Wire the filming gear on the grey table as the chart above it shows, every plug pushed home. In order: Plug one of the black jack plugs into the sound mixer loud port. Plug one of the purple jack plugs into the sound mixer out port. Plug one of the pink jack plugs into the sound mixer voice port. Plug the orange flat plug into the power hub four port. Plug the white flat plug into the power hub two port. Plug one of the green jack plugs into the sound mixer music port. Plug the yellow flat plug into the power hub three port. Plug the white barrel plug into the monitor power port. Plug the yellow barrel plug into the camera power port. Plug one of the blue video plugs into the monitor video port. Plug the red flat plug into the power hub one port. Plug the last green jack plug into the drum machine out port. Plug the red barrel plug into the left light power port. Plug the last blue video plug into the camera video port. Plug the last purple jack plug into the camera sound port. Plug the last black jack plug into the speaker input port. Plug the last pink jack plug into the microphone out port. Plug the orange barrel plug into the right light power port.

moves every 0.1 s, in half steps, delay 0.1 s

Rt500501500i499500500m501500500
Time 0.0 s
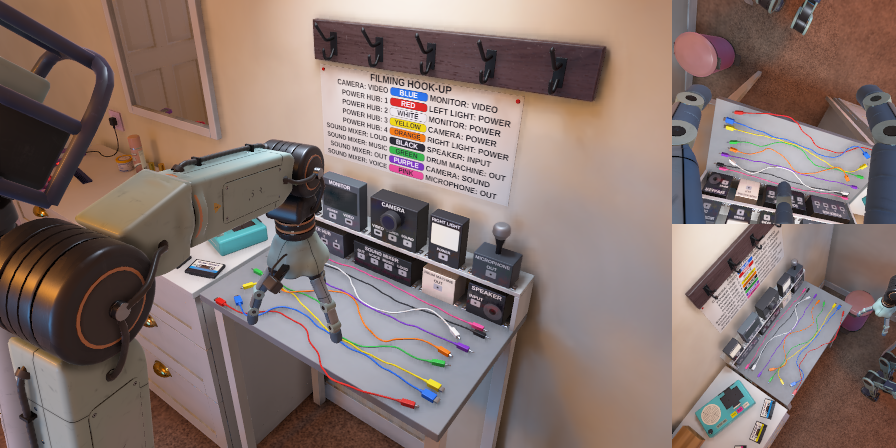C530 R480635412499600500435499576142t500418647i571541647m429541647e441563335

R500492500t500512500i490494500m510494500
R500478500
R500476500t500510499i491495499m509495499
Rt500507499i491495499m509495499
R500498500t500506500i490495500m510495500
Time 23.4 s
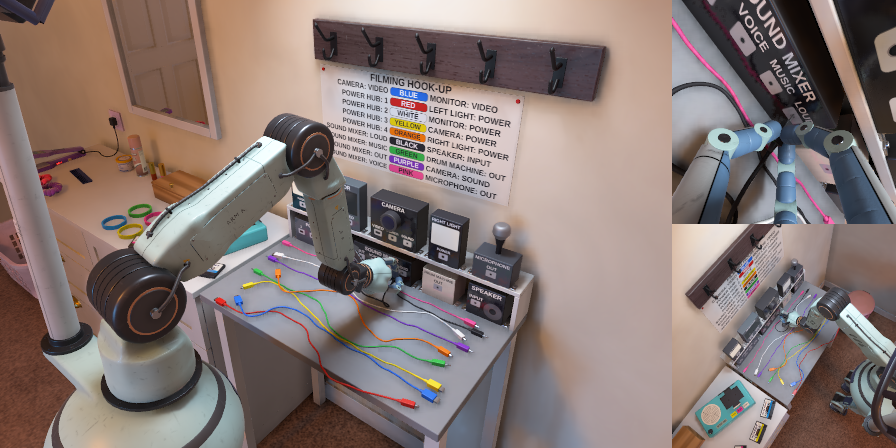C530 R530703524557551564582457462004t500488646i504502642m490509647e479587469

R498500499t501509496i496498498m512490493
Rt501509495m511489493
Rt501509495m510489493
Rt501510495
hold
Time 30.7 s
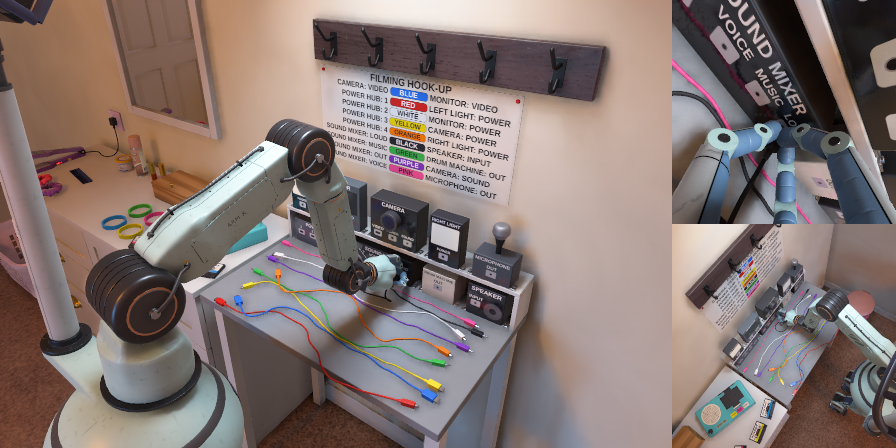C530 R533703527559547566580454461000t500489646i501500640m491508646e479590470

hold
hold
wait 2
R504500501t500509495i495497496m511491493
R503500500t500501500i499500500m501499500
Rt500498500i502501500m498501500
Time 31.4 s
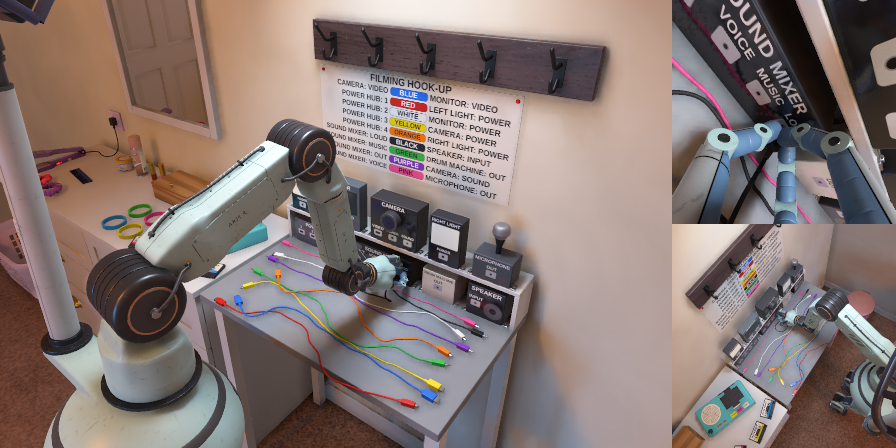C530 R533703527559546566580454461001t500488646i501500641m490509646e479590470

Rt500496500i504502501m497502500
R501500498t500496499i504503500m497502499
R498498496
R492490491t500499500
R483482486500498500500i505503503m498500501
R469480488497492500500t500499501i508504504m498499501
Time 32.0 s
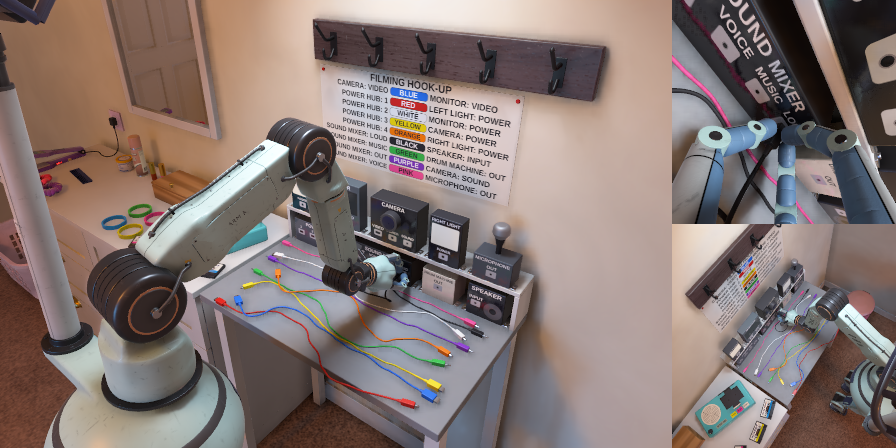C530 R533702526559546566580454461010t500483646i505503641m487511646e479589470

R454480494496482502500i508504505
R441490510496472505500i506503503m499499500
R437498522495466504500t500499500i504502502m499499500
R435504528495464504500
R435504528494462505500i502501501
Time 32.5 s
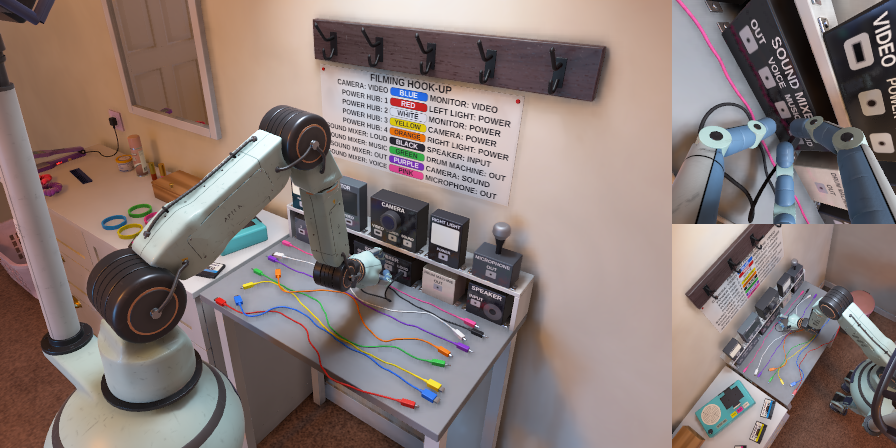C530 R519698527544550575587455479018t500482646i514508646m485510647e477582468

R435502528492462504500
R437502529492462504500
R437502529493462502500
R437502529493464502500
R437500529493464502500
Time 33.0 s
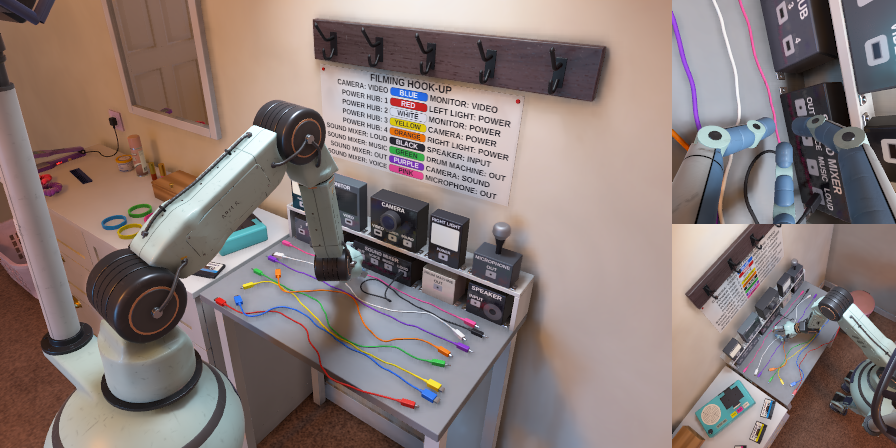C530 R500699535515556582589457513020t500482646i516509647m484509647e475580469

R437500529492462501500
R437502529492462501500
R435502531493464499500
R437502529493464499500
R435502531493462499500
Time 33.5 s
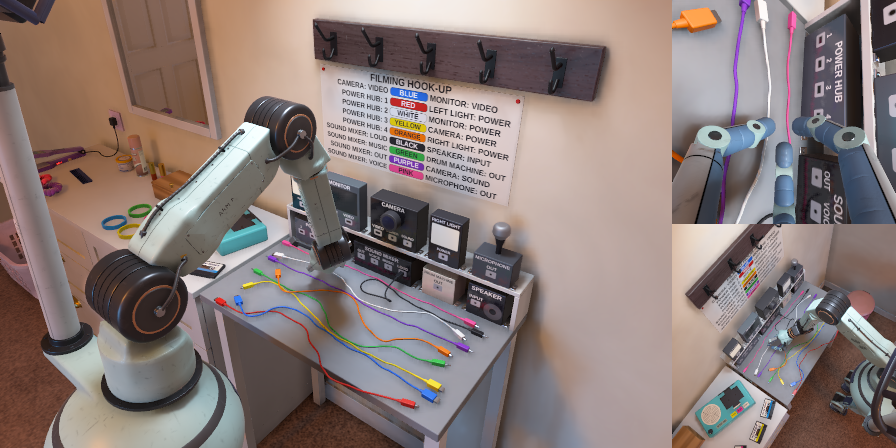C530 R481700544487562577579459546020t500482646i516509647m484509647e470579472

R435504531491462498500
R435506531491464498500
R435506531494464498500
R437508529494464498500
R445508525494470498500
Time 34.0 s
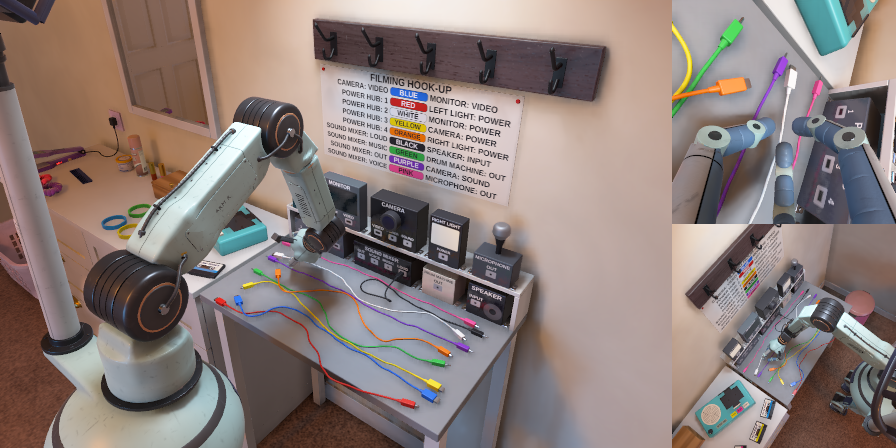C530 R463701552463568564557462573020t500482646i516509647m484509647e464581479

R458504521495478496500
R477502510497488498500
R493502502500496500500
R500500500
hold
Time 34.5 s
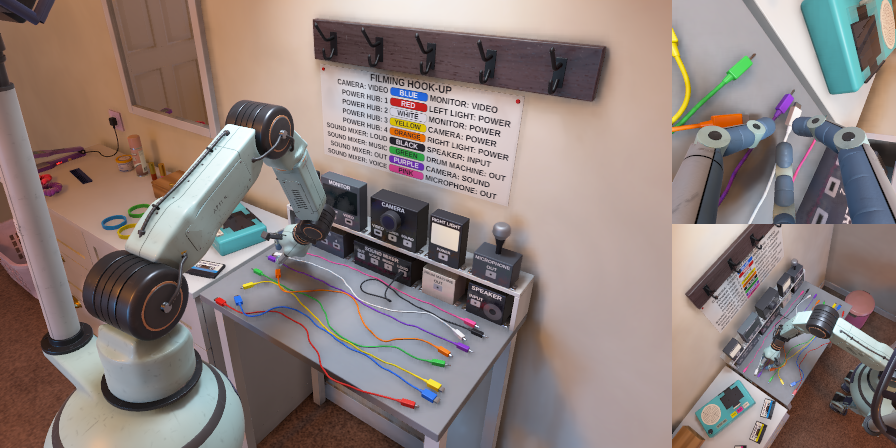C530 R453702556454571554543464583020t500482646i516509647m484509647e460584483

R498502503500498500500
R487510513500488500500
R478518521500478500500
R477524523500478500500
R480528520499482502500
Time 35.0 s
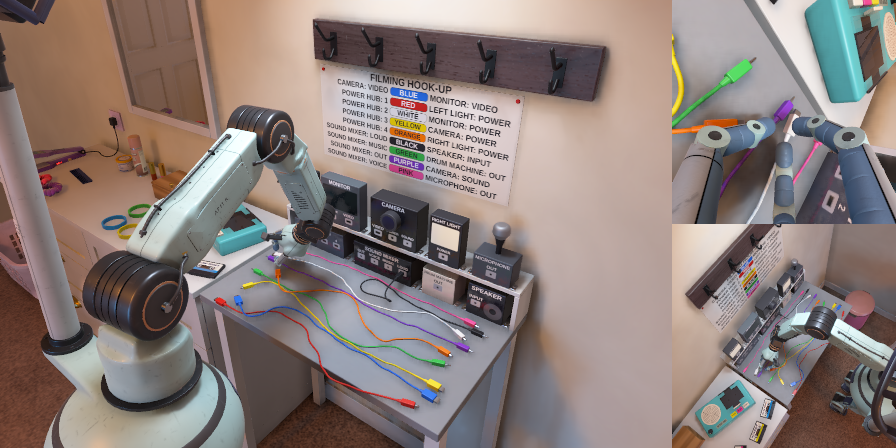C530 R451704557451570551537464586020t500482646i516509647m484509647e459588485

R489526511500488500500
R496520505500496500500
R505512506
R510504510
R504502505
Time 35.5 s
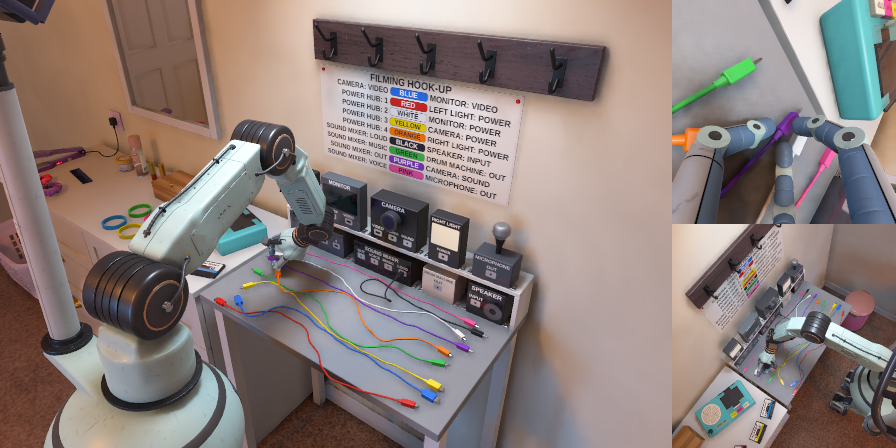C530 R448710561445570544527465590020t500482646i516509647m484509647e459595488

R490502500t500499501
R481502505
R480502512
R487502510t500497501
Rt500497502
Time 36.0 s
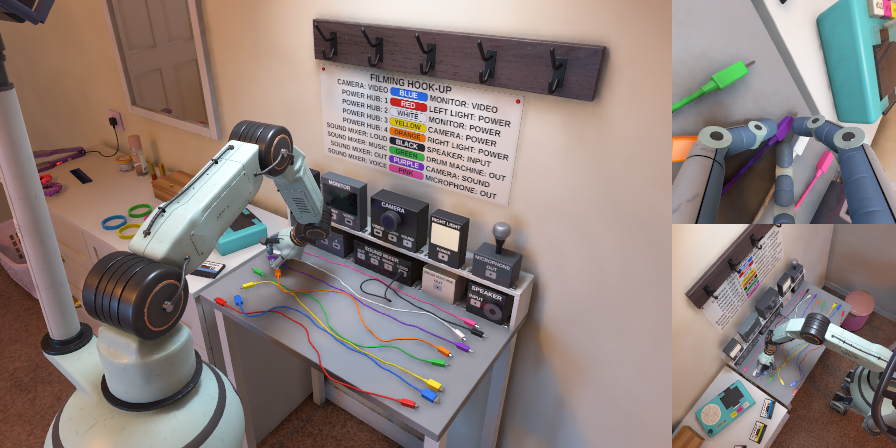C530 R445710563445571544527465590019t500484646i516509647m485509647e458596489

Rt500496502
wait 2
R499504502t500503501i495497500m504497500
R499506502t500504501
Rt500504500i495497500m504497500
Rt500501500i498499499m502499499
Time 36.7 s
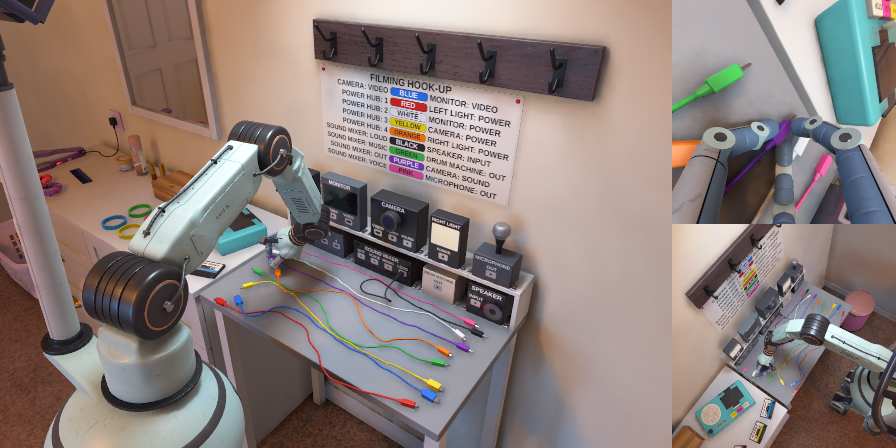C530 R445710563445570544527465590013t500487646i513507647m487508647e457596489

Rt500503497i494497496m506496496
Rt500507496i491495494m510493494
Rt500508496i490494494m512492493
Rm510492494
R500496500i495497497m510491494
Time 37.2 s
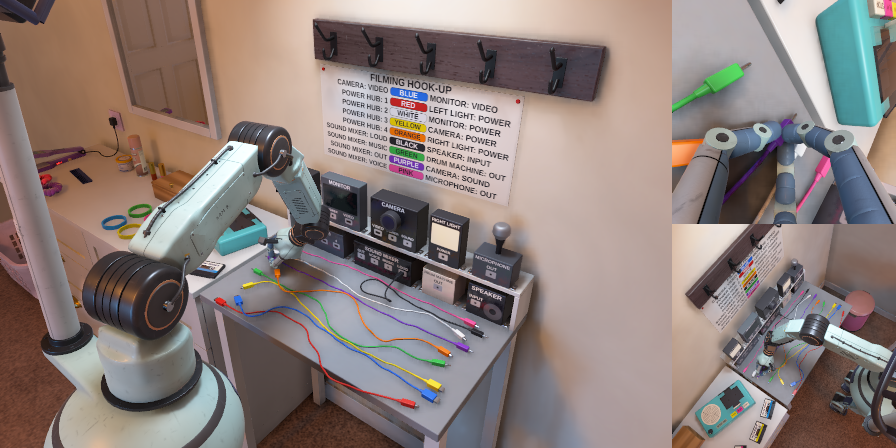C530 R445711563445570544527465590005t500488645i505503643m489508646e457596490

R500490500
R500480500t500506497i499499499m508492495
R500472500t500505498i501501501m505493496
R500470500i502501501
R500472500i501501501
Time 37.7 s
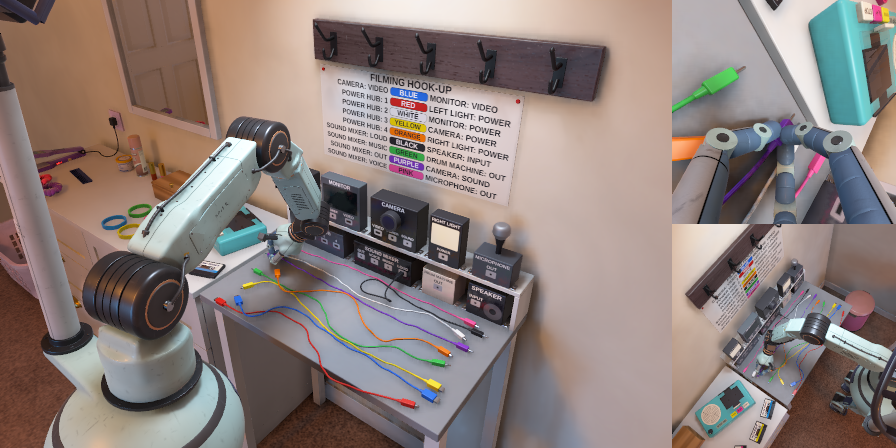C530 R445707563445571545527465590004t500488646i504502642m489508646e457593489

R500484500
R500494500
hold
hold
R509498495500510500500i499499499m505492496
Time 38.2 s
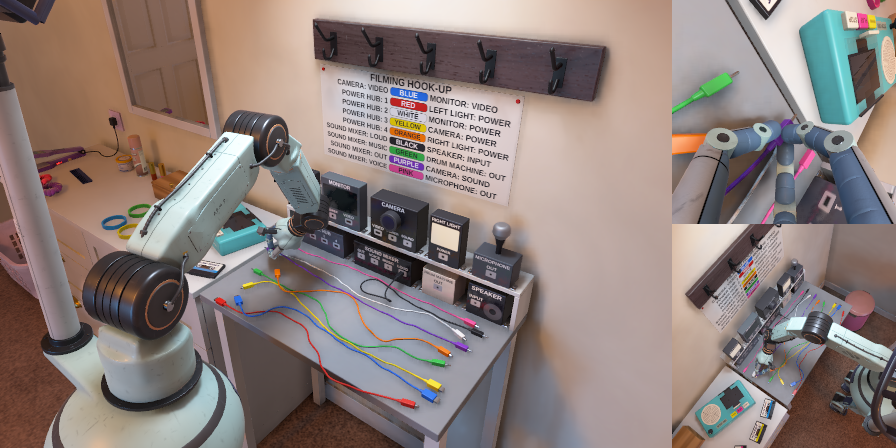C530 R445703563445570545527465590005t500488646i505503643m489508646e456590488

R521494489502520501500
R530492481502528501500
R538492477502534501500t500504498i501500501m503494498
R540492475502536501500i502501501m502495498
R538492477502538501500
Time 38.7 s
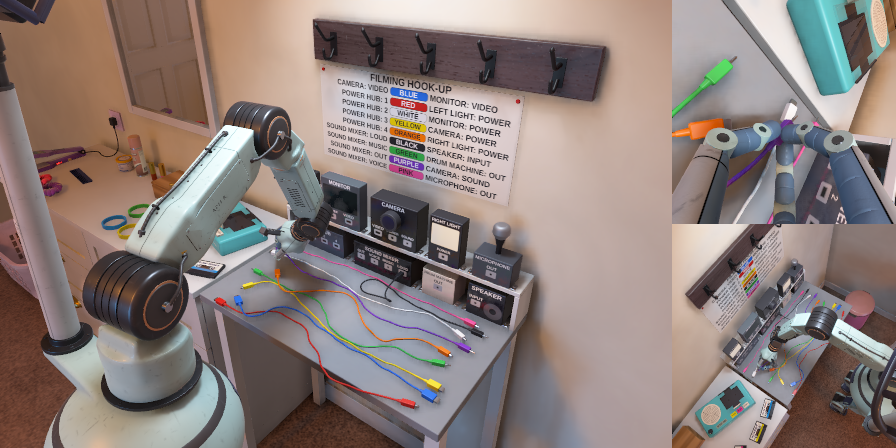C530 R453701559456569557548464580005t500488646i505503643m488508646e458584484

R538496477502538501500t500503498
R538496477503538502500m504495498
R538498477503538502500
R540498478502538501500
R540500478502536501500
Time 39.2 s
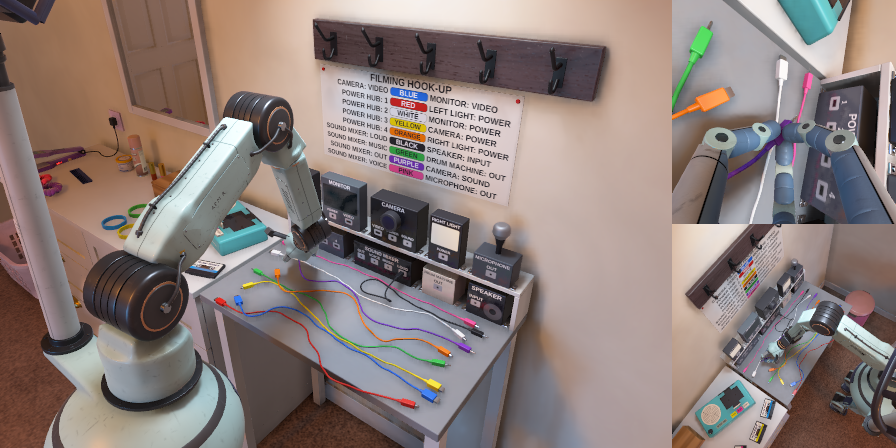C530 R463700554476567570572464560007t500487646i506503643m487507646e460578479

R537500478503536500500
R537500478503538500500
R539500480503538500500
R538500481503538500500
R539500480503538500500
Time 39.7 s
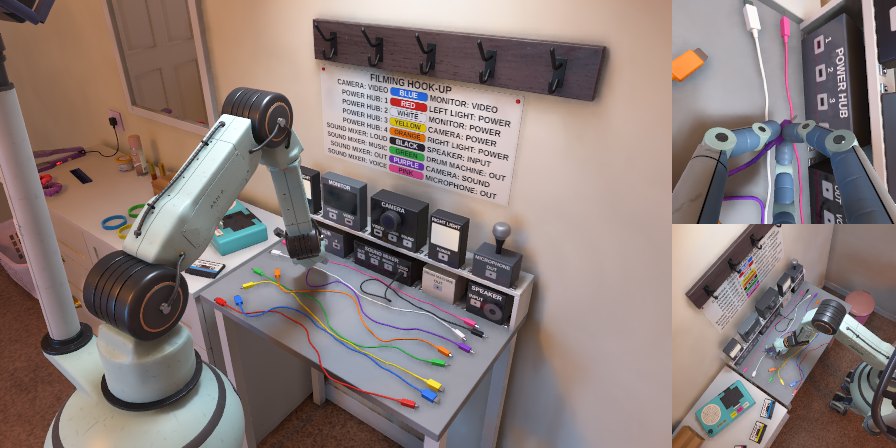C530 R476700547504565575589463527007t500487646i506503643m487507647e460576478

R539502480503538500500t500504499i499500500m505495497
R539502480503538500500t500505498i498499499m506494496
R537502478503538500500t500506497i497498498m507493495
R539502480504538498500t500505497i498499499m506494496
R540504481504538498500t500506497i498499499m507494496
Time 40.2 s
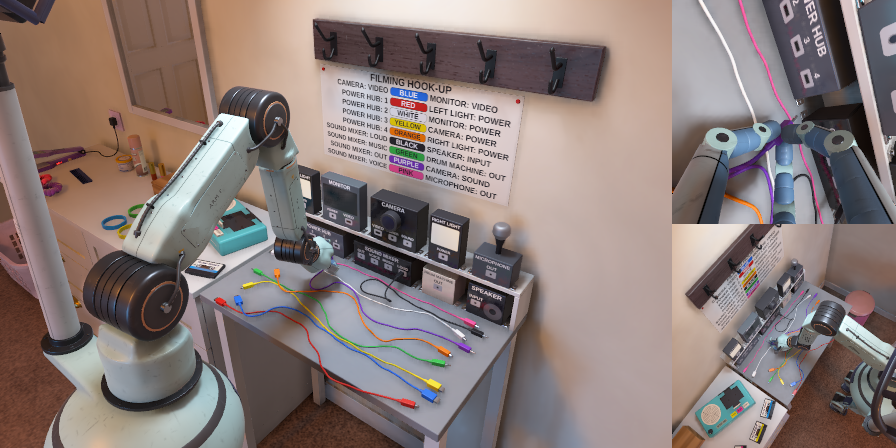C530 R487700541530563571593463493005t500488646i504502642m488507646e459576478

R539506485501538498500t500507497i498499499m508493495
R544506502501530498500t500508497i497498498m509492495
R545508517501522498500t500508496i496498498m509492494
R537510524t500505497i501500500m506493496
R523508523500504500500t500506497i499500500m507493496
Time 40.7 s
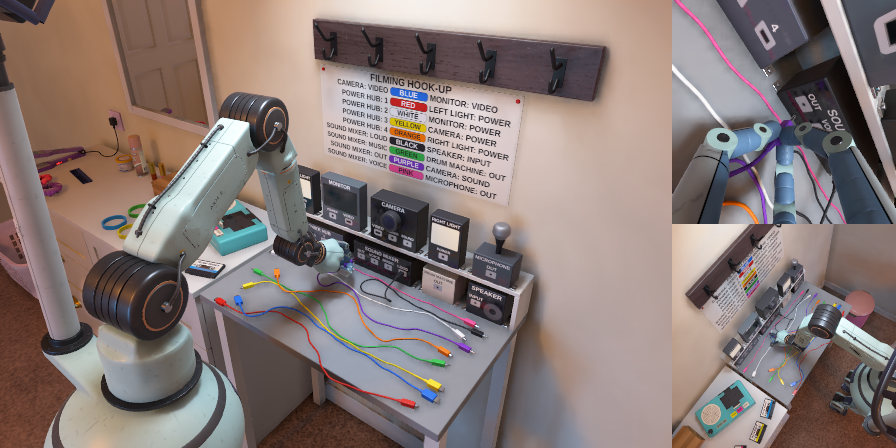C530 R499702541549562561587463468003t500488646i503502642m488508646e458579481

R512504514t500505498i501501501m506493497
Rt500504498i502501501m504495497
Rt500503499i503501502m503495498
hold
Ri502501501
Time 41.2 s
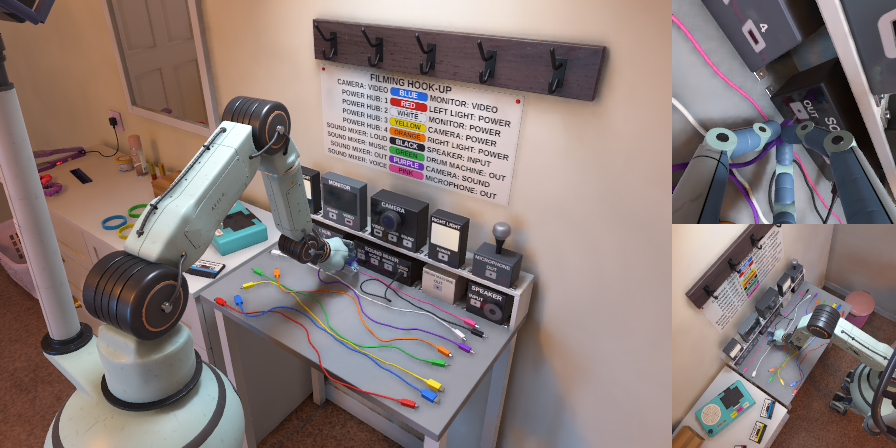C530 R502703544550562561587463467006t500487646i505503643m488507646e458581482

R502498501498500499500m504496498
R502498504497498498500
R502496507495498496500
R505496506495498496500
R506500505
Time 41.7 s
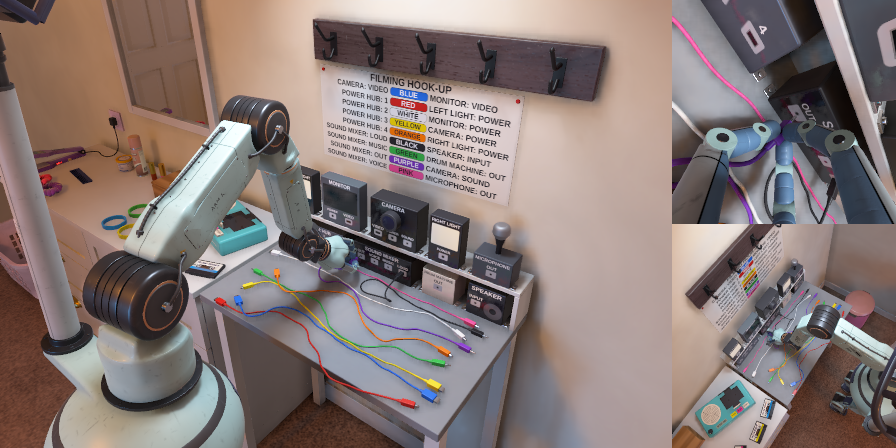C530 R502702545550562560586460469007t500487646i507504644m487507647e458581482

R506504502498500499500
R506504502
R505504504
R503502502
R502498504
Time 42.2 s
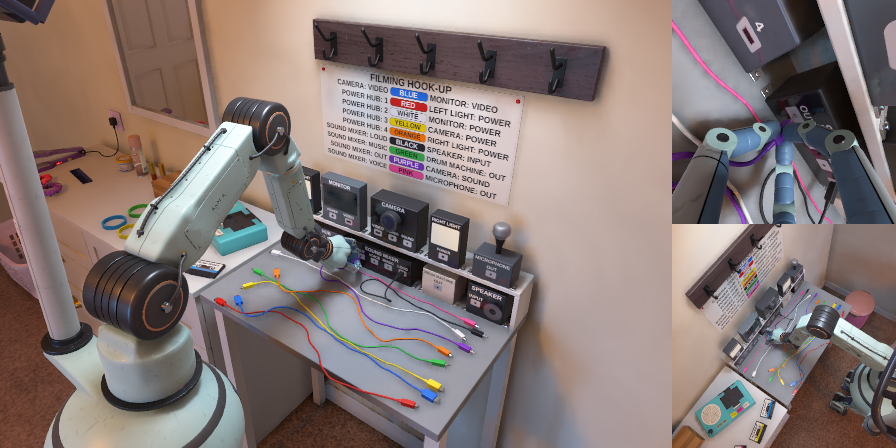C530 R504703546551563559586459470007t500487646i507504644m488507647e458582483

R504496505
R505498506
Rt500504498i499500500
Rt500505498i498499499m505496497
R503500502t500506497i497498498m507495496
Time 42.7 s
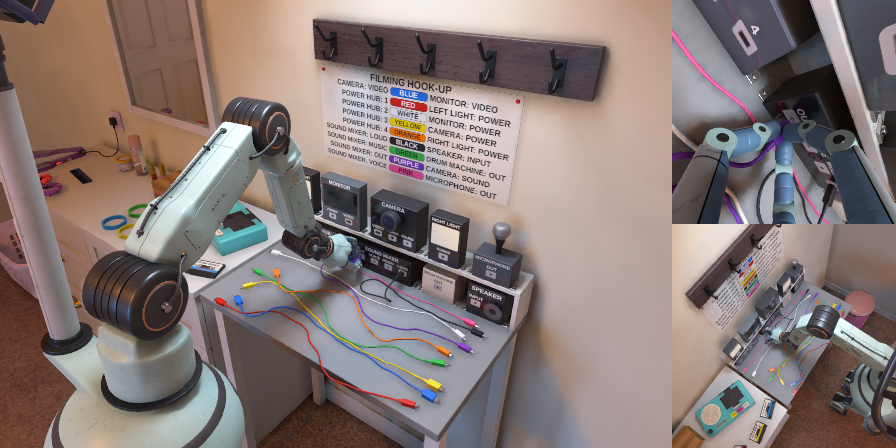C530 R504703546551563559586459470007t500487646i506504644m487507647e458582482

Rt500507497i496498498m508494496
Rt500508496i496498497m509493495
Rt500508496i496498497m510492494
Rt500513493i491494493m516488489
R502500504t500515492i490494493m518487488
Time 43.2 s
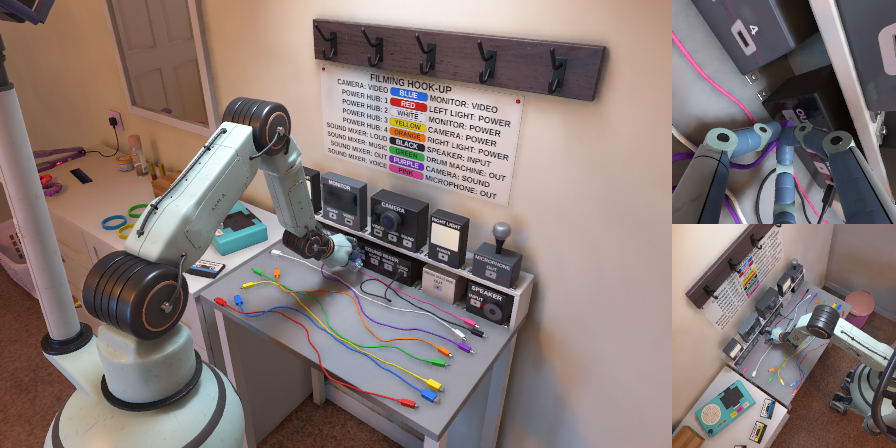C530 R504703547551563559586459470003t500488646i503502641m489508646e458582482

R504498505i490494493
R505500506m518487488
R507500508t500515491i491495494
R507502511
R509502512
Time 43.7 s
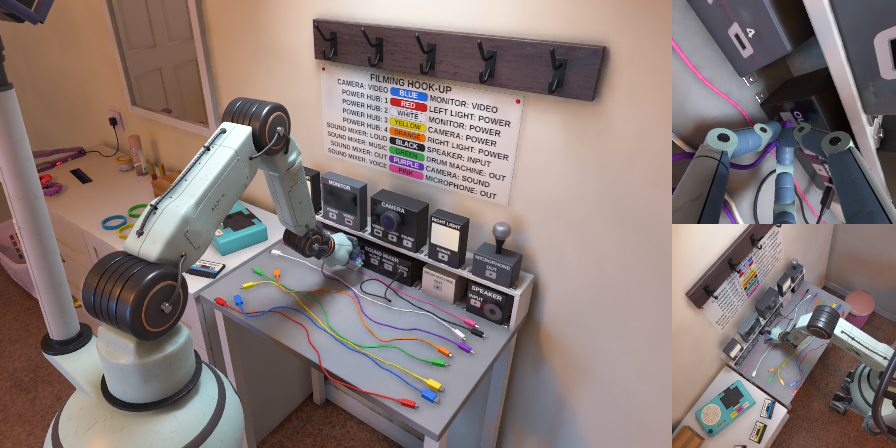C530 R505702547551563559586459470001t500489646i501501640m489507646e458582482

R509502512
R510502510
R511502511
hold
Ri493496496m519487488
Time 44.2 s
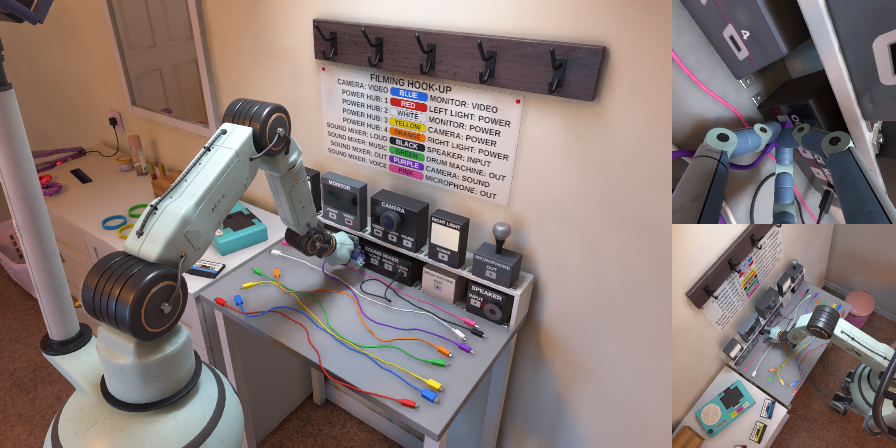C530 R506702548551563559586459470001t500488645i501501640m488507646e459583483

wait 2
R504502505t500511495i496497498m513491493
R500502500t500503499i499499500m503498499
R500502500t500498500i501501500m499501500
Rt500497500i503502500m497501500
R500500500t500497500i504502500m497501500
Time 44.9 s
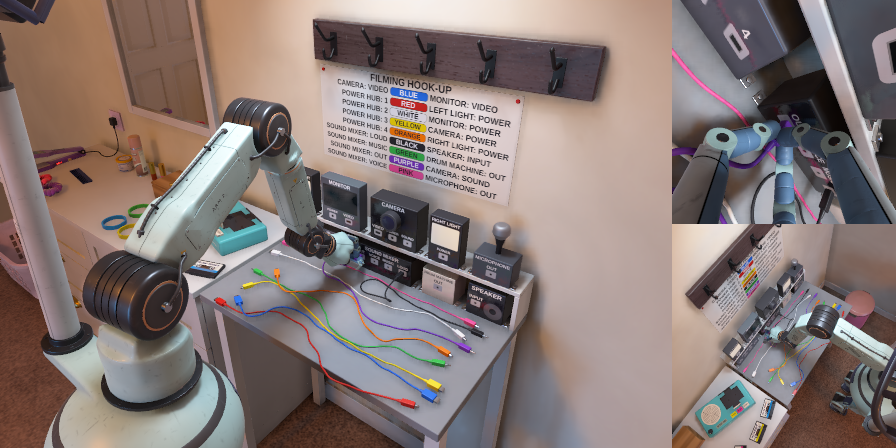C530 R506702548551563559586459469003t500487646i501500641m487508647e459582483

R498498499
R493490492m498501500
R485484486499498502500t500498500i507504503
R474480488499492502500t500498500i509505504
R464480495499482502500t500498500i509505505
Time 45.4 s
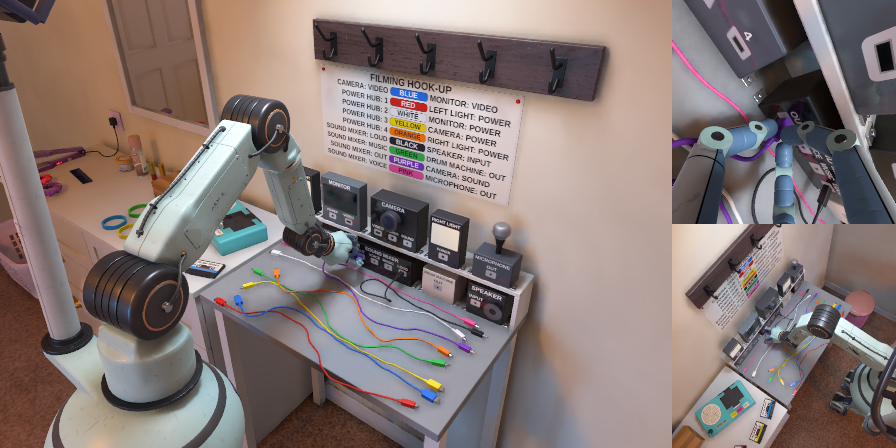C530 R505701547551563559586459470010t500484646i505503641m484509646e458580482

R461488510499474502500i506504503
R462500523499468502500i504503502
R462504529498466503500
R461504530498464503500
R461502530499464502500t500499501
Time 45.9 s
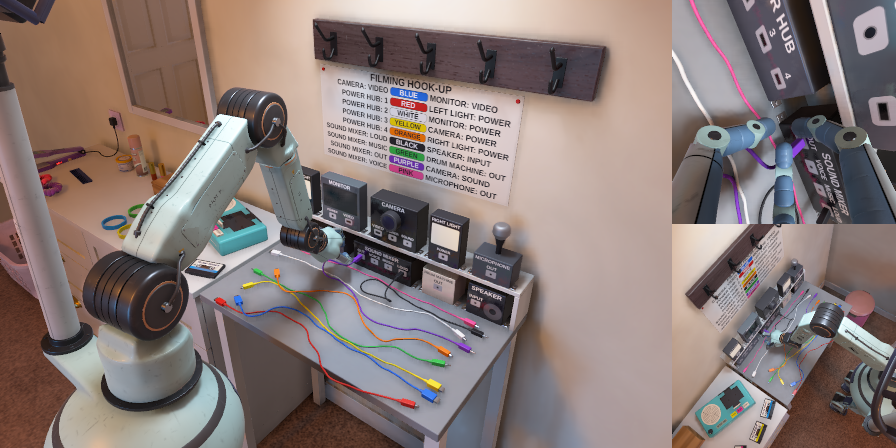C530 R493698550533565569591460493020t500482646i515509646m484509646e457577480

R461504528497464500500
R462502529497464500500
R461502530498464503500
R461504530498464503500
R461504530497464500500
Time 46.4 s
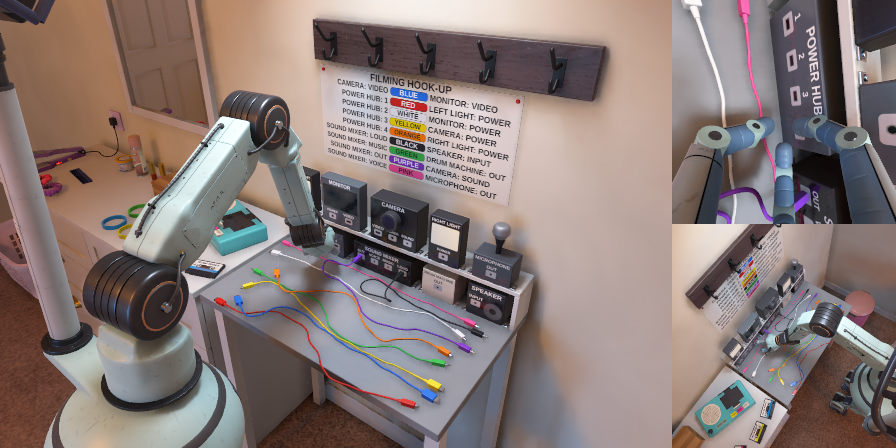C530 R482699559508566574589461524021t500481647i516509646m484509646e458578480

R461504530497464500500
R461502530497464500500
R462504529497464500500
R462506529497464500500
R461508530497466500500
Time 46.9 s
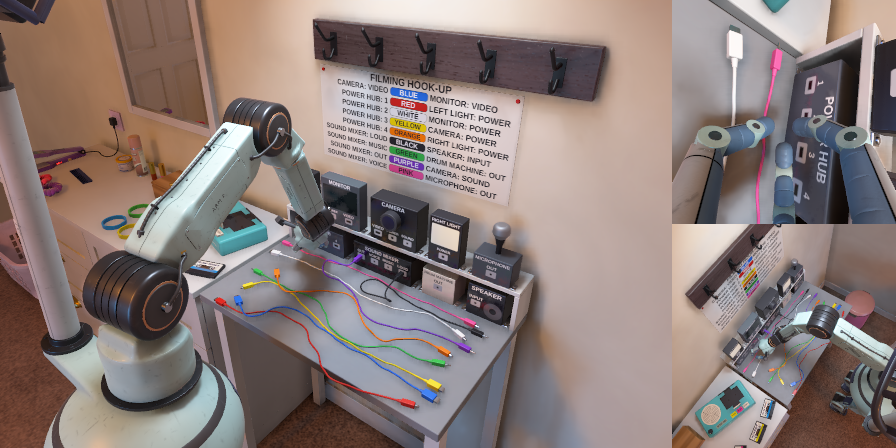C530 R470700567483569571576463554021t500481647i516509646m484509646e459583483

R462510529496466499500
R468508525496470499500
R475506519498478499500
R487504510500488500500
hold
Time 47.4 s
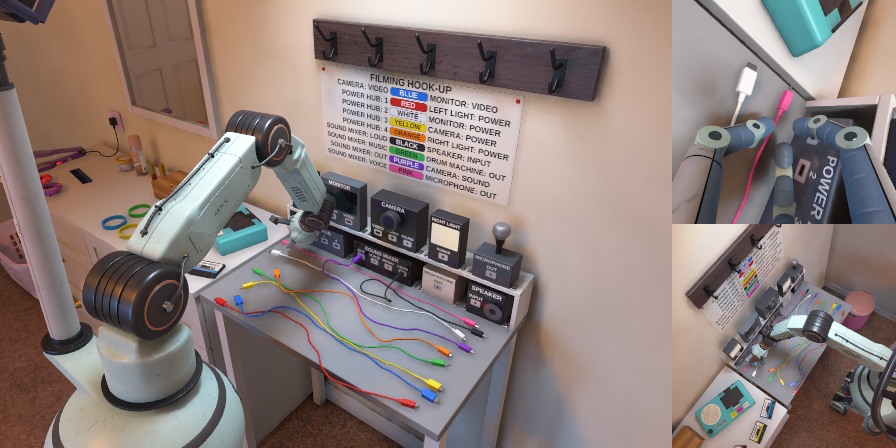C530 R460702574465571561557464574021t500481647i516509646m484509646e458590487

hold
hold
R487508520
R476518540500498500500
R474526543
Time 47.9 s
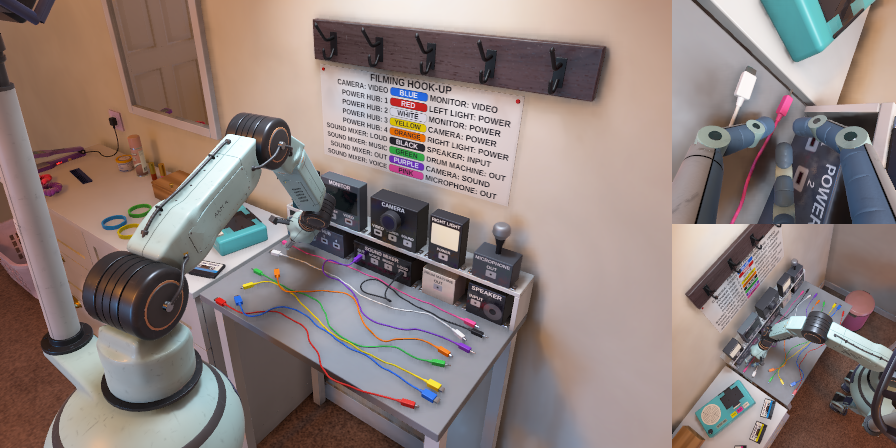C530 R459703576464571561556464575021t500481647i516509646m484509646e457592488

R479526537
R488524521502500501500
R495522506
R500512500
R500504500
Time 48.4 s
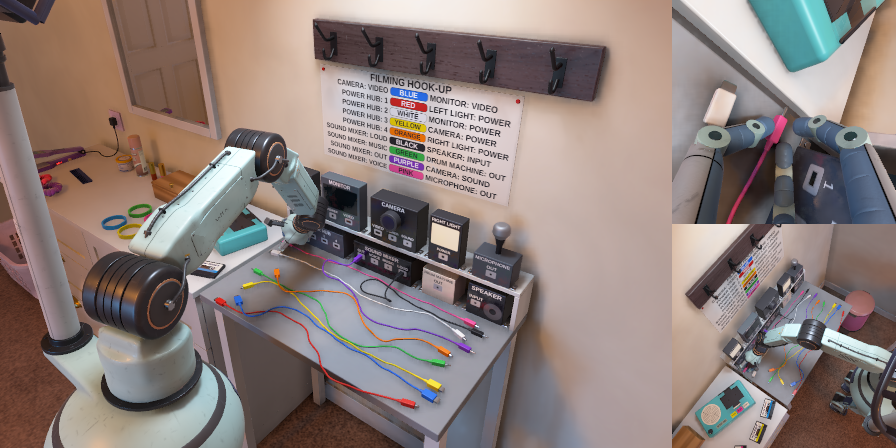C530 R454710584462570560555465576021t500481647i516509646m484509646e454601493

Rt500499500
hold
Rt500504500i497498500m504498500
R500504503
R499506504t500504500m504498500
R498504503t500499501i497498501m500499500
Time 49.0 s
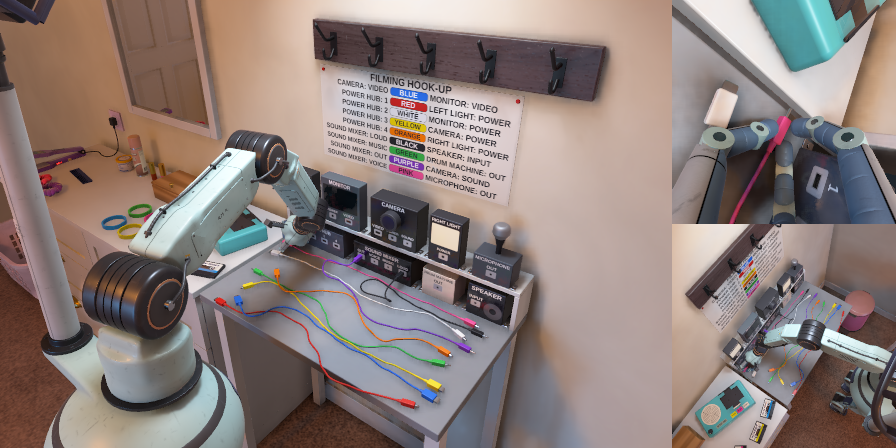C530 R454710584462570560555465575015t500486646i514508646m486508647e454602493

Ri497498501m499500500
Ri496498501
Rt500502500i497498498m505496498
Rt500506498i493496495m510493496
Rt500509496i490494493m513491493
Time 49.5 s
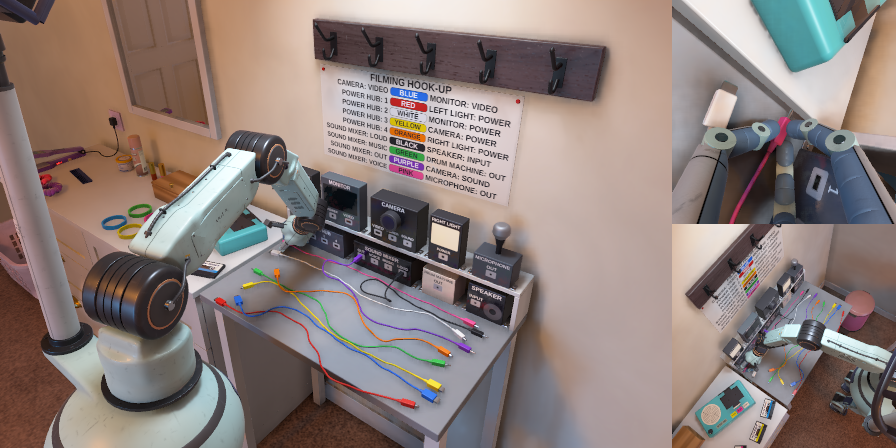C530 R453711584463570560555464575010t500487646i509505646m487508647e454602493

R499498502i493496495
R499490502t500509496i495497497m511490493
R498480499t500507496i498499499m509491494
R498470496t500506497i501501501m507492495
R498470496
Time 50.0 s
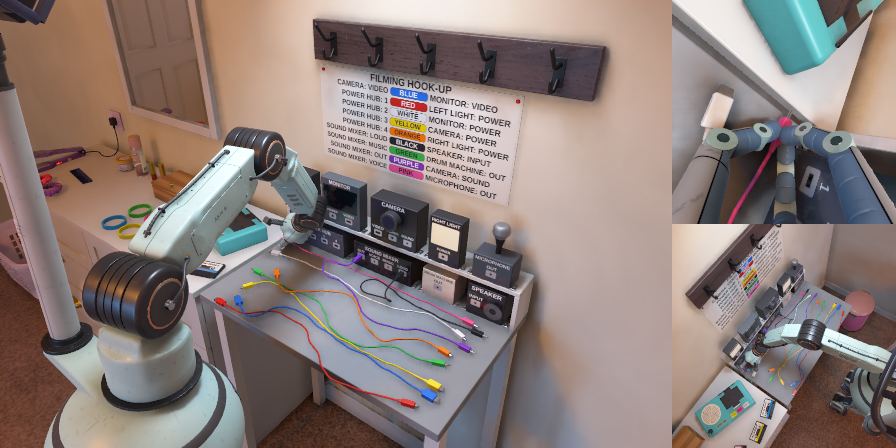C530 R453708584463570561555464575003t500488646i503502642m489508646e454600492

R497472498i502501501
R497484498
hold
Rt500504499i503501502m503493498
Ri501501501
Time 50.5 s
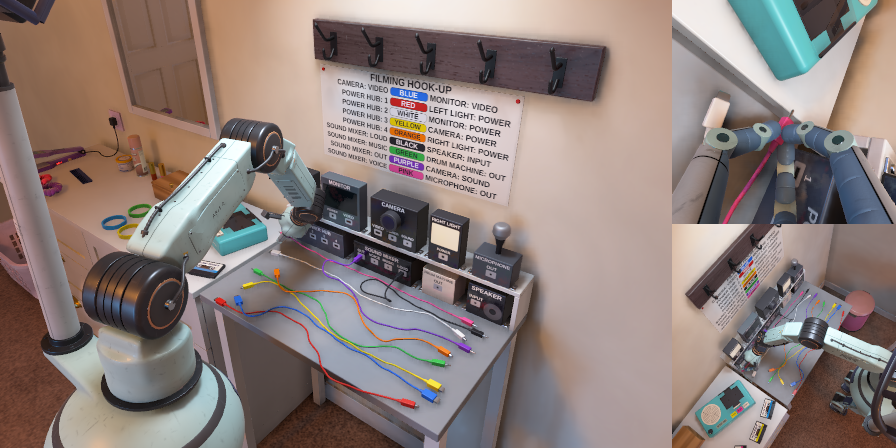C530 R453703584463570561555464575005t500488646i505503643m489508646e453595491

Rt500504498
hold
hold
R508498493500506500500
R519496479500514500500
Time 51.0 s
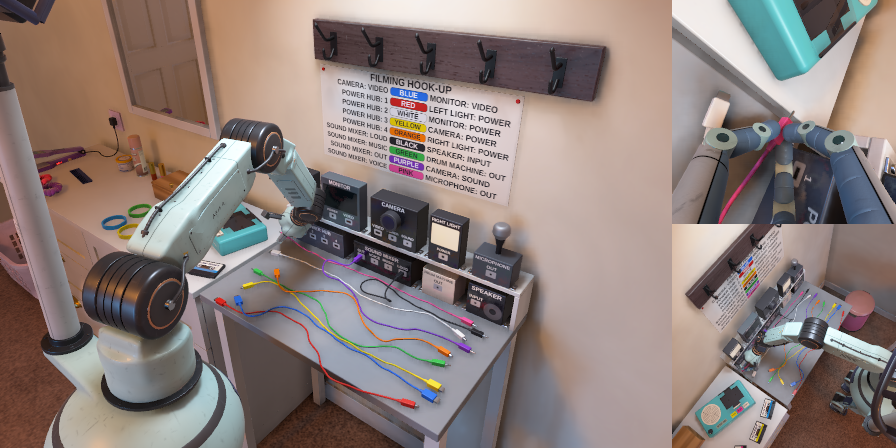C530 R453703584463570561556464575007t500487646i506504644m487507647e453595491

R530492465500524500500
R540490455502534501500
R542490449502536501500
R545492449500536500500
R545494449500538500500m506495497
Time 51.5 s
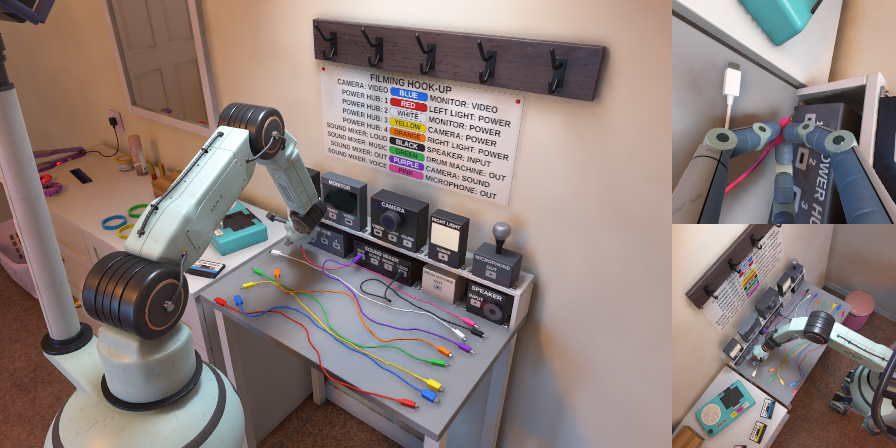C530 R463700573481569569574464557007t500487646i506504644m487507647e455586486

R544494450503538500500
R545494452503538500500
R545496452500538500500
R545496452500538500500
R544498450501538498500t500505498i499499500
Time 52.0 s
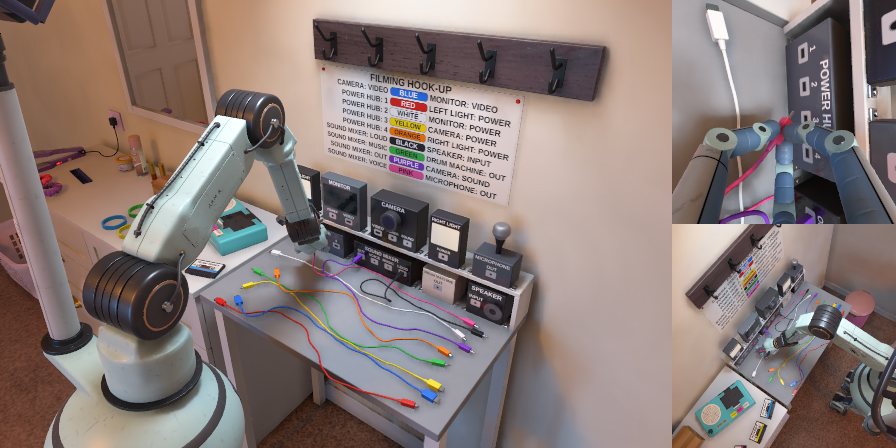C530 R477699559506569573589464527007t500487646i506504644m488507647e456578481

R545496452501538498500i500499500m505495497
R545496452501538498500t500506497i499499499m506495496
R545496452501538498500t500507497i498499499m508494496
R547496453501538498500t500508496i497498498m509493495
R546496454501538498500t500508496i496498498m510492495
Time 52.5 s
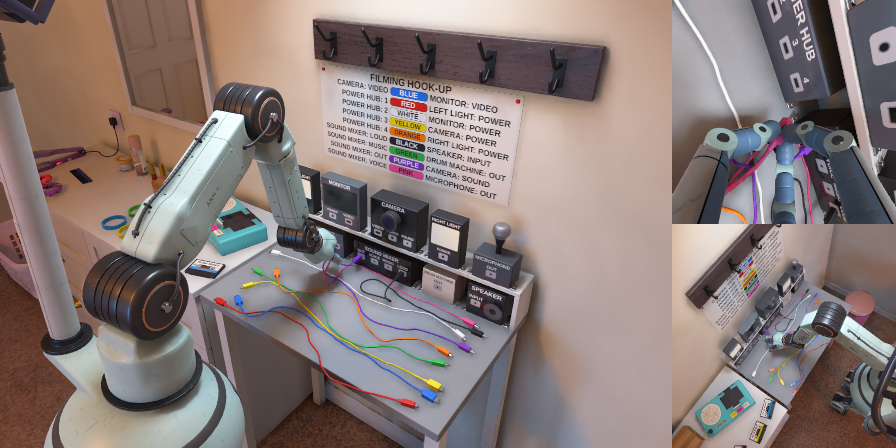C530 R490698545532567567593463493005t500488646i505503643m488508647e456574478

R544496453501538498500t500509495i496498497m511491493
R546496454501538498500m511490493
R547498456501538498500
R547506476501530498500
R543520503500518497500i498499499
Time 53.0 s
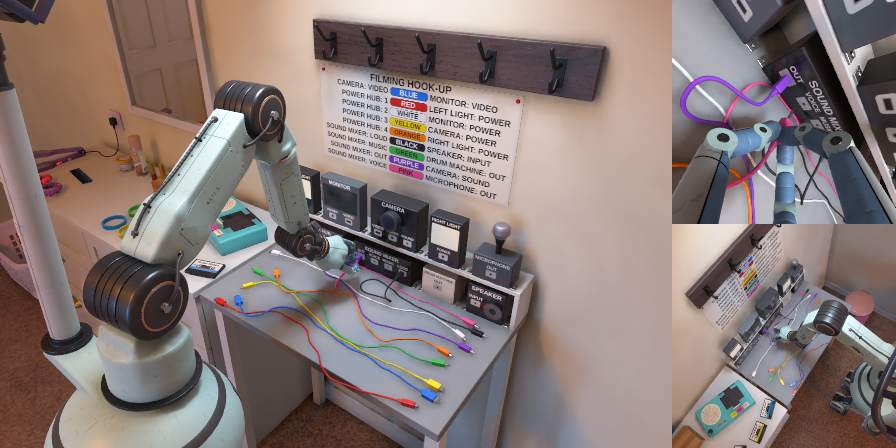C530 R502697533552566554585462464003t500488646i503502642m489508646e457572477

R535528520498510499500t500508496i501500500m509491494
R523524523t500507497i502501502m507492496
R513512515
Rm506491496
R500500500t500504498i502501501m504493497
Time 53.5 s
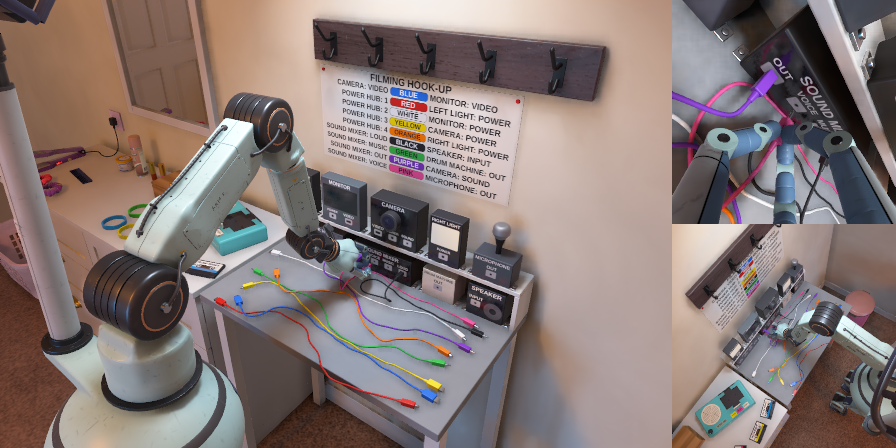C530 R511702536557566549581462456004t500488646i504503643m489508647e460579480

hold
hold
R500502503503500500500m505494497
R502502504507500498500
R504500505508498496500
